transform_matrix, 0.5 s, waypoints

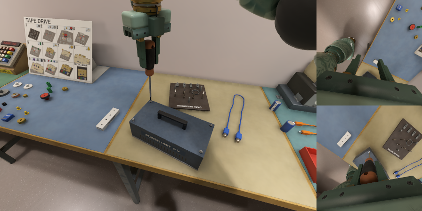R 576 27 1082, 0 1 -100, 63 -78 -1, 33. L 439 361 1124, 0 0 -100, 100 0 0, 50. Base. Head 0 43. Camera 204 0 1255, 73 0 -68, 0 -100 0
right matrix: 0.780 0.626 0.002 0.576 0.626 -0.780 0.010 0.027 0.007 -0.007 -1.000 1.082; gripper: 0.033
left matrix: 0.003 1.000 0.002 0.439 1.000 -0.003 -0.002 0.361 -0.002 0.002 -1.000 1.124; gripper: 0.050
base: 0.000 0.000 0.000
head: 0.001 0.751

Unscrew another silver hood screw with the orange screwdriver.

right matrix: 0.913 -0.407 -0.002 0.576 -0.407 -0.913 0.009 0.027 -0.006 -0.007 -1.000 1.081; gripper: 0.000
